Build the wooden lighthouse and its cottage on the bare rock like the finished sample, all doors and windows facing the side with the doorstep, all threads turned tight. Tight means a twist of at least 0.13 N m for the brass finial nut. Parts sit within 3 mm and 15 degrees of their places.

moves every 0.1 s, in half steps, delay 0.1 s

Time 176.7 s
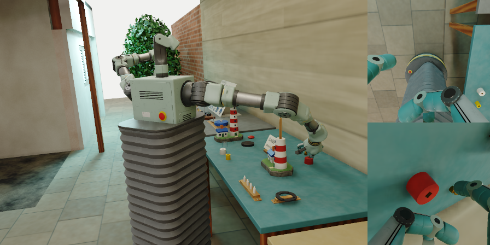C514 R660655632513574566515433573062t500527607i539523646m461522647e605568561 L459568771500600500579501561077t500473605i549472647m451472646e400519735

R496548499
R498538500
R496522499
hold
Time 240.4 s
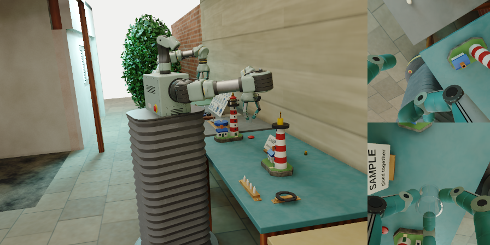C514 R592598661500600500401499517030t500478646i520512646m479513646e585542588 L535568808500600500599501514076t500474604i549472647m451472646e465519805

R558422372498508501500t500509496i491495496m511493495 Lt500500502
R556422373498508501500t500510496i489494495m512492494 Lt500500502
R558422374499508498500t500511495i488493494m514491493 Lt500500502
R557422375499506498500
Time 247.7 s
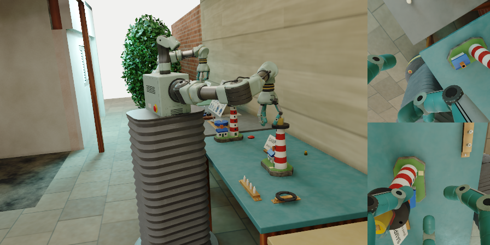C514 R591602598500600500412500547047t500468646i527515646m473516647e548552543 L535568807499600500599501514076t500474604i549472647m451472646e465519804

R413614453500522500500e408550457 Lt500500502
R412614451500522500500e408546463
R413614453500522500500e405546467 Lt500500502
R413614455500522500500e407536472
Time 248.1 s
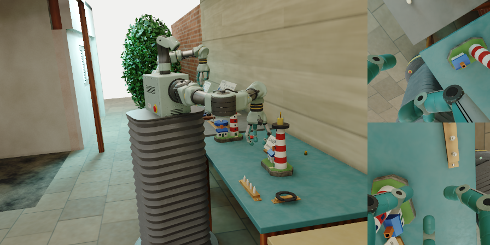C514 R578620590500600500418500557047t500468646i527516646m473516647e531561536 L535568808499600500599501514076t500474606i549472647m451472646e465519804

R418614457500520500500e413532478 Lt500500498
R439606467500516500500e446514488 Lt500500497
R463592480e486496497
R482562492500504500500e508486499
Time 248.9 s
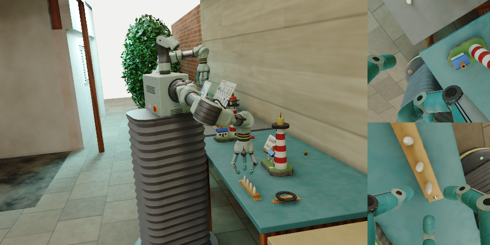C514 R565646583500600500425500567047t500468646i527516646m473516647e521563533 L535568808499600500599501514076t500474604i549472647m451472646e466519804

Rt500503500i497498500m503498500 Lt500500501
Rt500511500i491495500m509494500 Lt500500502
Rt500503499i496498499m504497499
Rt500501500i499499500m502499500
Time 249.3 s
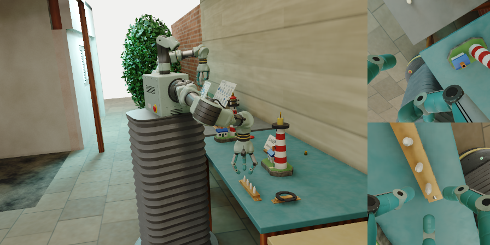C514 R564646583500600500425500567035t500475647i522513647m477513647e521563533 L535568808499600500599501514076t500474606i549472647m451472646e466519804

Rt500501500i499500500m501499500 Lt500500498
Rt500506499i494496498m507496498 Lt500500497
Rt500502500i499499500m502499500
Ri499500500m501499500
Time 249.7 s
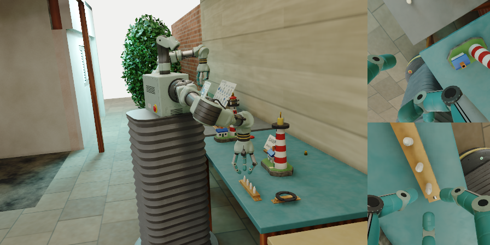C514 R565646583500600500425500567027t500478646i519511645m482510646e521563533 L535568808499600500599501514076t500474604i549472647m451472646e466519804

Rt500504499i496498499m505497498
Rt500499500i501500500m500500501 Lt500500501
Rt500504499i496497498m505497498
Rt500500501i500500501m498501501 Lt500500501
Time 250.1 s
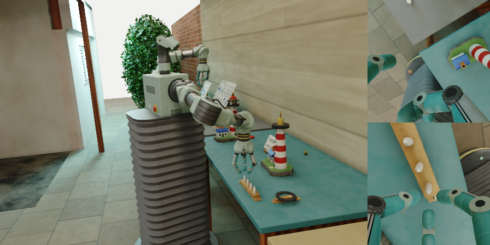C514 R565646583500600500425500567023t500479646i517510645m484509645e521563533 L535568808499600500599501514076t500474604i549472647m451472646e466519804

Rt500501500i498499500m502499499 Lt500500501
Rt500505498i494497498m507496497 Lt500500502
Rt500501500i500500501m500500501 Lt500500502
Rt500504499i496498499m504498499
Rt500498502i504502502m495503502 Lt500500498
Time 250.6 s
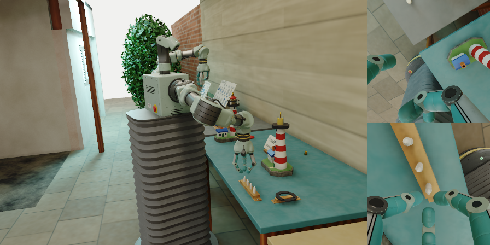C514 R565646583500600500425500567018t500482645i515508645m487508645e521563533 L535568808499600500599501514076t500474607i549472647m451472646e466519804

Lt500500497
R497500499
R497518499
R497538497t500499500m499501501e527488505
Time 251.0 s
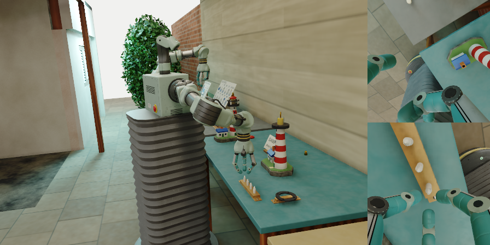C514 R564648583500600500425500567024t500480647i518510646m483510646e521563533 L535568808499600500599501514076t500474603i549472647m451472646e466519804

R499548496e539480507 Lt500500501
R497546499e541480508
R498530501 Lt500500501
Lt500500502
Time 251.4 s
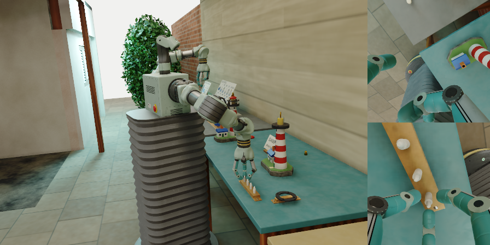C514 R564655582500600500425500567025t500479647i518510646m482510647e527560534 L535568808499600500599501514077t500473605i549472647m451472646e466519804

hold
R497498499 Lt500500502
hold
Rt500503500i497499500m503498500 Lt500500498
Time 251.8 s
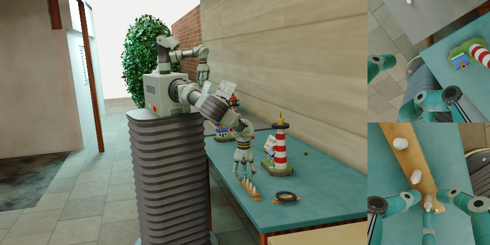C514 R564655582500600500425500567025t500479647i518510646m482510647e527560534 L535568808499600500599501514076t500474607i549472647m451472646e466519804

Rt500505500i496498500m505497500 Lt500500497
Rt500505500i496498500
Rt500505500i496498500m505497500
Rt500505500i496498500m505497500
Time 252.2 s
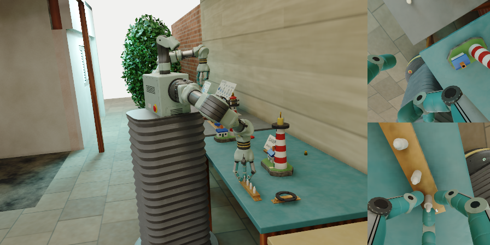C514 R564655582500600500425500567015t500485647i514508646m487508647e527560534 L535568808499600500599501514077t500473604i549472647m451472646e466519804

Rt500505500i496498500m505497500
Rt500505500i496497500m505497500 Lt500500501
Rt500501500i498499500m501499499
Rt500504498i495497497m506496496 Lt500500502
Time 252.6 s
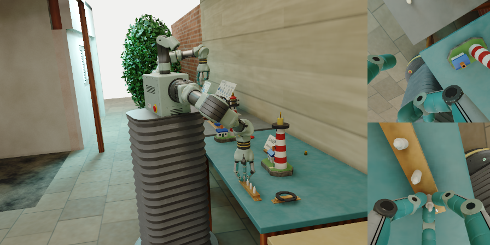C514 R564655582500600500425500567008t500489647i511507647m490506648e527560534 L535568808499600500599501514077t500473605i549472647m451472646e466519804

Rt500508495i490494493m511493492 Lt500500502
R497494499t500511493i486492491m515492490 Lt500500502
R497470499t500511494i487493492m514492491e492490496
R498440501i488493493e478486493 Lt500500498
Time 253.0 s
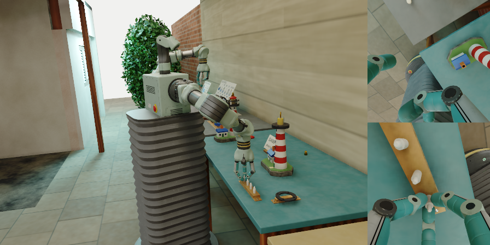C514 R564653582500600500425500567005t500490646i510506646m491505646e527560534 L535568808499600500599501514077t500473607i549472647m451472646e466519804

R503402503500494500500t500510495 Lt500500497
R509376507500484500500m513493492
R517368513500472500500
R527372520500460500500
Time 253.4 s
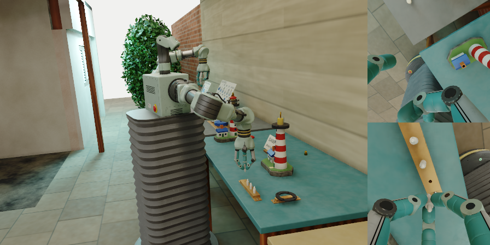C514 R566635583500600500421500561005t500490646i510506646m491505646e521557533 L535568807499600500599501514077t500473604i549472647m451472646e466519804

R535382526500452500500
R540388528500446500500 Lt500500501
R543392529500444500500
R545392530500444500500 Lt500500502
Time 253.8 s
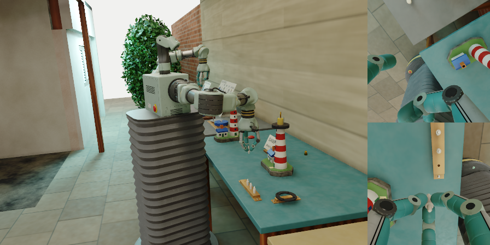C514 R573616588501600500406501534005t500490646i510506646m491505646e526554534 L535568808499600500599501514077t500473605i549472647m451472646e466519804

R546394532500444500500 Lt500500502
R548396533498444501500 Lt500500502
R552398536498444501500
R556402537500444500500 Lt500500498
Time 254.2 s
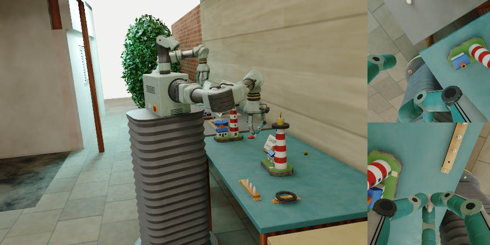C514 R581598593501600500400501501005t500490646i510506646m491505646e539552539 L535568808499600500599501514077t500473607i549472647m451472646e466519804

R559404540500444500500 Lt500501497
R562408541500444500500e591478556 Le502500499
R566414546500444500500
R570420547500444500500
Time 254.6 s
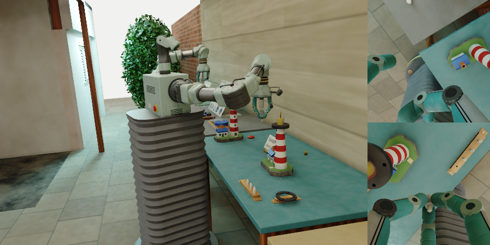C514 R594580602500600500407500464005t500490646i510506646m491505646e554549548 L535568808499600500599501514076t500474604i549472647m451472646e465519804

R576430551500444500500e573446565
R579440554499442498500e566432570 Lt500499501
R584452555499442498500e561432574
R584466555499444498500 Lt500499502
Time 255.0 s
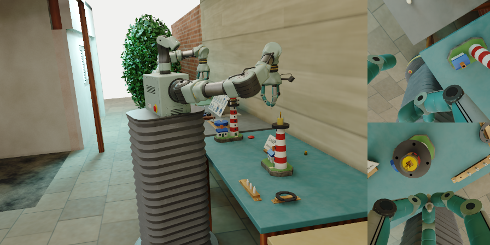C514 R609570611500600500425500434005t500490646i510506646m491505646e566539559 L535568808499600500599501514077t500473605i549472647m451472646e465519804

R577488548499452498500 Lt500500502
R564512542499462498500 Lt500500501
R542556527499476498500 Lt500501498
R520596514 Lt500501497
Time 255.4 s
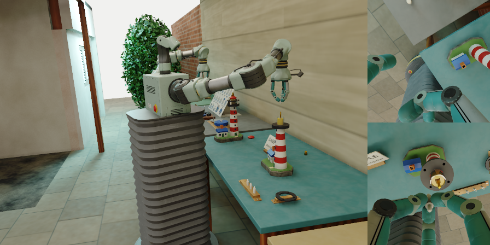C514 R620575618500600499441499420005t500490646i510506646m491505646e573536569 L535568808499600500599501514076t500474605i549472647m451472646e465519804

R505610502502496499500
R499600498 L497496497t500500499
R497564499
hold
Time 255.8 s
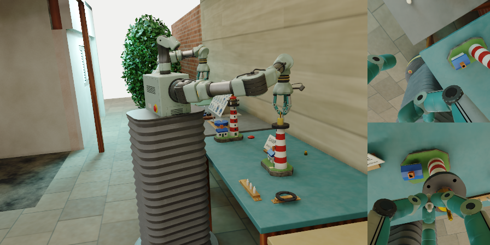C514 R620590618500600500441500419005t500490646i510506646m491505646e574545567 L535568807499600500599501514076t500474603i549472647m451472646e465519804

Lt500500501
hold
Lt500500501
R497500499499500498500 Lt500500501
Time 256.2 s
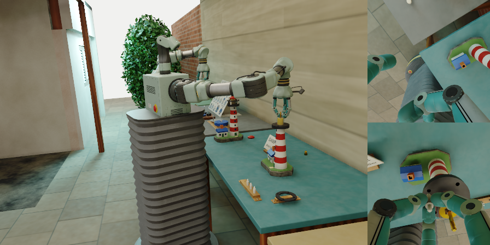C514 R620591619500600500441500419005t500490646i510506646m491505646e574546567 L535568808499600500599501514076t500474604i549472647m451472646e465519804

R497504499497500497500 Lt500499502
R498508501492500496500
R499510503 Lt500500498
R499510503493500498500
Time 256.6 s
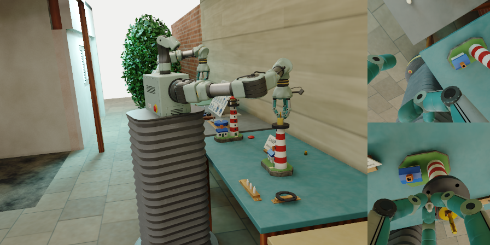C514 R620593619502600497441498419005t500490646i510506646m491505646e574546567 L535568808499600500599501514077t500473605i549472647m451472646e465519804

R498510501497500499500
R497510499
R497512499
R497508499
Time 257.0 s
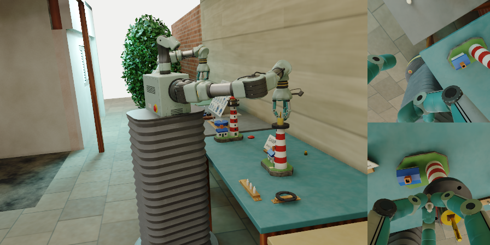C514 R620595619502600496441498419005t500490646i510506646m491505646e574547567 L535568808499600500599501514076t500474603i549472647m451472646e465519804

R497504499i488492493m513493493 Lt500500501
hold
Lt500500502
Rt500509496i490493494m511494494
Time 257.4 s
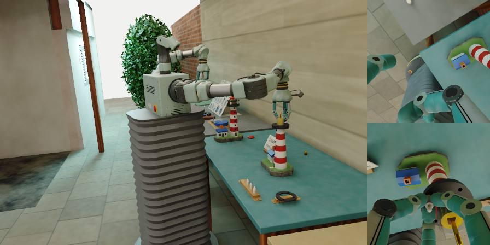C514 R620596619502600496441498419005t500489646i510506646m491505646e574547567 L535568808499600500599501514076t500474605i549472647m451472646e465519804

Rt500507496i492494495m509495495 Lt500500502
Rt500504498i496497498m504498498
Rt500501500i499500500m501500500 Lt500500498
Rt500499500i501501500m499501500
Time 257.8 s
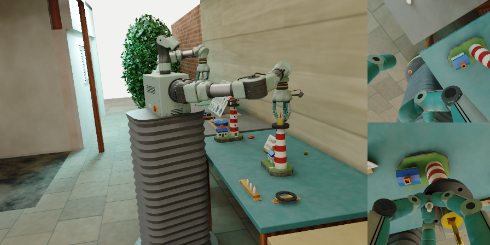C514 R620596619502600496441498419007t500489646i511506646m491505647e574547567 L535568808499600500599501514076t500474606i549472647m451472646e465519804

Rt500498500i502501500m498501500
Rt500496499i503502499m497502499
Rt500493500i506504500m492504500
Ri505503500m493504500
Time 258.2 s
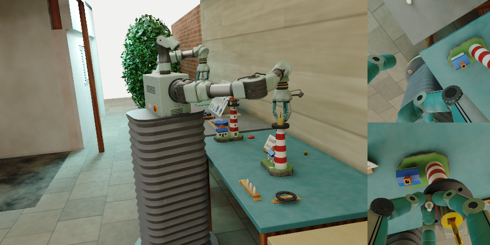C514 R620596619502600496441498419015t500484646i514508646m487507646e574547567 L535568808499600500599501514076t500474604i549472647m451472646e465519804

Rt500496500 Lt500500501
Rt500498500
Lt500500502
Lt500500502
Lt500500502
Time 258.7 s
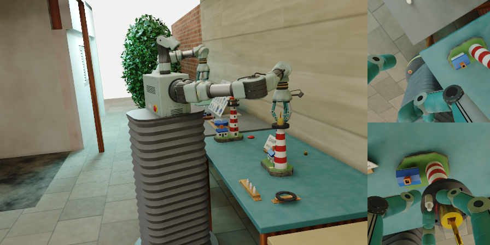C514 R620596619502600496441498419024t500480646i517510646m482510647e574547567 L535568808499600500599501514076t500474606i549472647m451472646e465519804

hold
Lt500500497
R497476499
R497438499
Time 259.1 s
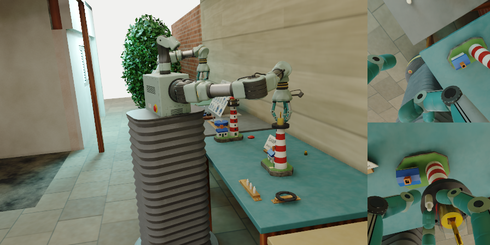C514 R620595619502600496441498419024t500480646i517510646m482510647e574547567 L535568808499600500599501514076t500474604i549472647m451472646e465519804

R497398499
R495368498
R483372489500504500500
R468396477500510500500 Lt500500501
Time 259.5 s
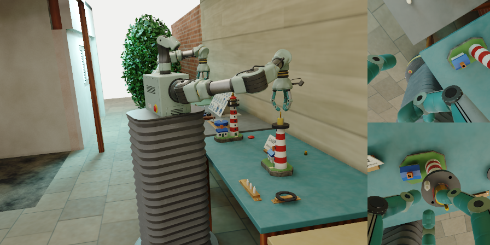C514 R619574618502600496440498420025t500480646i517510646m482510647e574537569 L535568808499600500599501514076t500474604i549472647m451472646e465519804

R446442456501520502500
R424486436501528502500 Lt500500502
R410522422501534502500 Lt500500502
R405550420501536502500 Lt500500502
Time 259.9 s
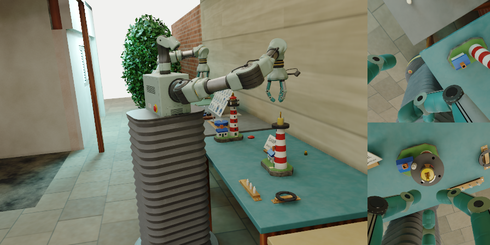C514 R609570609501600497430499429025t500480646i517510646m482510647e566537560 L535568808499600500599501514076t500474606i549472647m451472646e465519804

R408568423501538502500
R412582428503538501500 Lt500500498
R418590434503538501500 Lt500500497
R422598437503538501500
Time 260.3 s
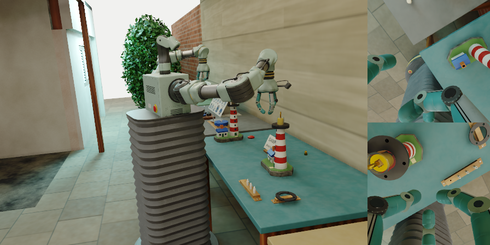C514 R592586594500600498414499449025t500480646i517510646m482510647e551549545 L535568807499600500599501514076t500474604i549472647m451472646e465519804

R427602441500536500500
R430608443500536500500
R434610447502536499500 Lt500500501
R437614449502538499500e406546470
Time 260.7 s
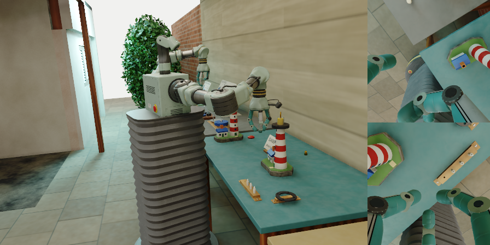C514 R582603585500600498406499467025t500480646i517510646m482510647e533557536 L535568807499600500599501514076t500474604i549472647m451472646e465519804

R440616452502538499500 Lt500500501
R443618455502536499500 Lt500500502
R446622458502536499500e421540488
R450622461502534499500e427542493 Lt500500502
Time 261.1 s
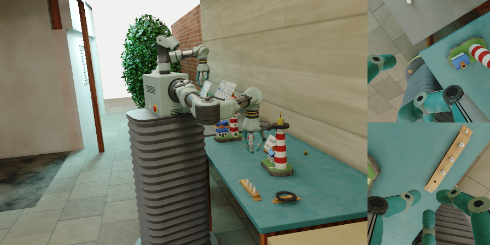C514 R572625577500600499401499489025t500480646i517510646m482510647e518565533 L535568807499600500599501514076t500473606i549472647m451472646e465519804

R459616468502530499500e446540498
R471604479501520497500e473522501 Lt500500498
R485578488e496502499 Lt500500497
R492542495e504496501
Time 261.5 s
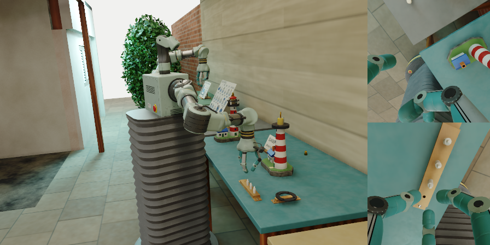C514 R566645573500600500400500503025t500480646i517510646m482510647e511569532 L535568807499600500599501514077t500473604i549472647m451472646e466519804

R497514499500500500500
hold
hold
Lt500500501
R497508499
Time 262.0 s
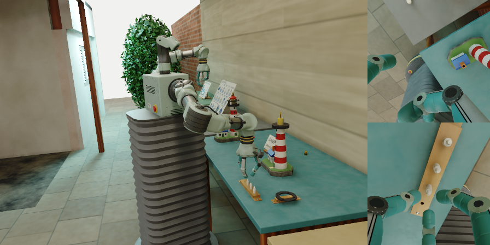C514 R566646573500600500400500503025t500480646i517510646m482510647e511569532 L535568808499600500599501514077t500473604i549472647m451472646e466519804

R497530499e515490499 Lt500500502
R499546498e526488501 Lt500500502
R497548499e532480501 Lt500500502
R499536498e529486502
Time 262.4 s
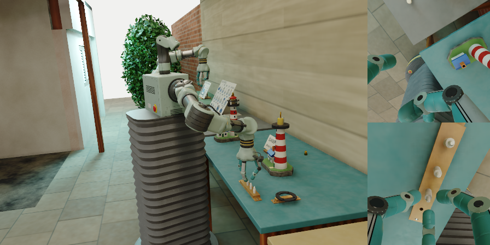C514 R566654572500600500400500503025t500480646i517510646m482510647e514567532 L535568808499600500599501514077t500473607i549472647m451472646e466519804

R497520499e517488500 Lt500500498
Lt500500497
hold
hold
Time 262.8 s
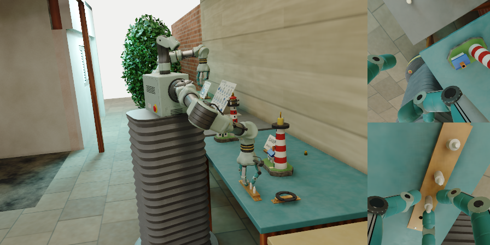C514 R566655572500600500400500503025t500480646i517510646m482510647e516566532 L535568807499600500599501514077t500473604i549472647m451472646e466519804

hold
Rt500505500i497498500m505497500
Lt500500501
Rt500505500i496498500
Rt500505500i496498500m505497500 Lt500500502
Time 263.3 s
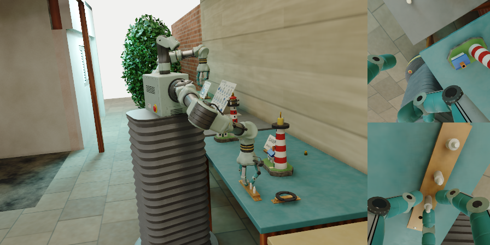C514 R566655572500600500400500503016t500485646i515509646m486508647e516566532 L535568808499600500599501514077t500473605i549472647m451472646e466519804

Rt500505500i496498500m505497500 Lt500500502
Rt500505500i496498500m505497500 Lt500500502
Rt500505500i496498500m505497499
Rt500501500i499499500m502499499 Lt500500498
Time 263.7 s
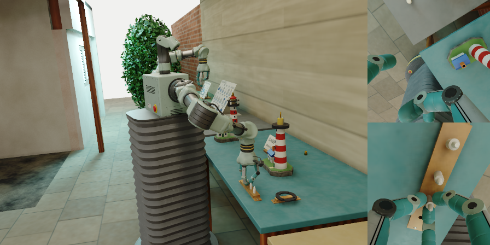C514 R566655572500600500400500503008t500489647i512507647m490506648e516566532 L535568808499600500599501514077t500473607i549472647m451472646e466519804

Rt500504497i495496496m507496495 Lt500501497
Rt500508495i489494493m512493492
Rt500510495i489494493m513492492
Rt500507497i491496496m510494495
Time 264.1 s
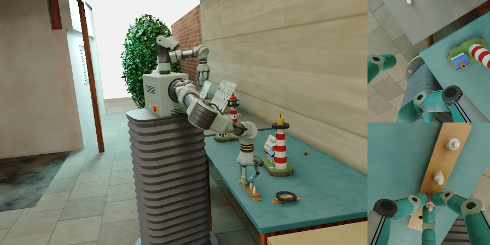C514 R566655572500600500400500503006t500490646i511506646m491505646e516566532 L535568808499600500599501514076t500474604i549472647m451472646e466519804

R498482501
R498454501e494478496 Lt500499501
R503420503500502500500t500507496
R512388509500504500500 Lt500499501
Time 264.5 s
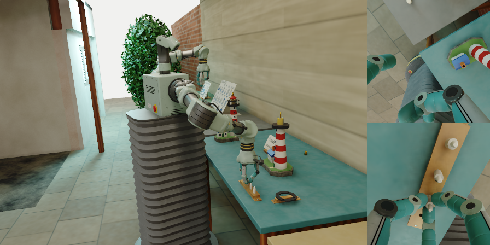C514 R566649572500600500400500503006t500490646i511506646m491505647e515563532 L535568807499600500599501514076t500474605i549472647m451472646e466519804

R528374519500510500500t500508495i490495494m511493493 Lt500500502
R550374533500516500500t500509495i489494493m512492492 Lt500500501
R567384544500522500500t500510495i488493492m514492491 Lt500501498
R580390550500524500500i488493493
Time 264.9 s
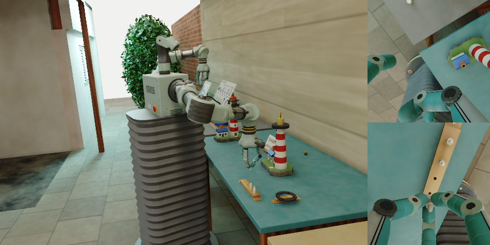C514 R574628577501600500401501512005t500490646i510506646m491505646e520559532 L535568808500600500599501515076t500474606i549472647m451472646e466519804

R583394553500526500500m513492492
R583394553500526500500 Lt500500499
R581394551500526500500t500509496i490495495m511493494
R581394551500526500500t500507497i492496496m509494495
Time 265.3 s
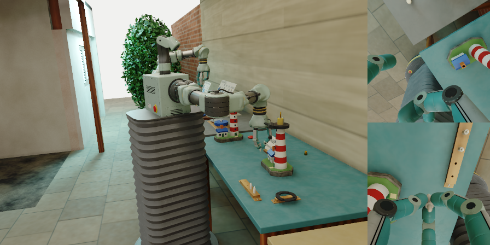C514 R587612585500600500403500525005t500490646i510506646m491505646e537556538 L535568807499600500599501514076t500474603i549472647m451472646e466519804

R582394551500526500500 Lt500500501
R582394551500526500500e599460562
R583394553500526500500e594448566 Lt500500502
R581394551500526500500
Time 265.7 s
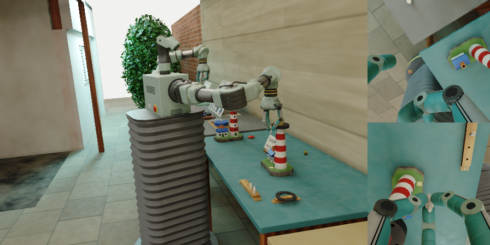C514 R602594594500600500408500540006t500490646i510506646m491505647e554549547 L535568807499600500599501514076t500474604i549472647m451472646e465519804

R578398550500524500500 Lt500500502
R573402548500524500500 Lt500499502
R564422542500520500500
R552454532499518498500 Lt500500497
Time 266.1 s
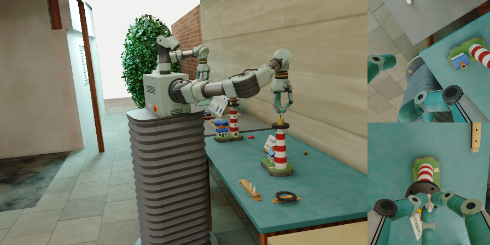C514 R616577603500600500416499554006t500490646i510506646m491505647e566539560 L535568808499600500599501514077t500473607i549472647m451472646e465519804

R535504521499512498500t500508496m510494494
R519558510
R505590502m509494494
R497598499
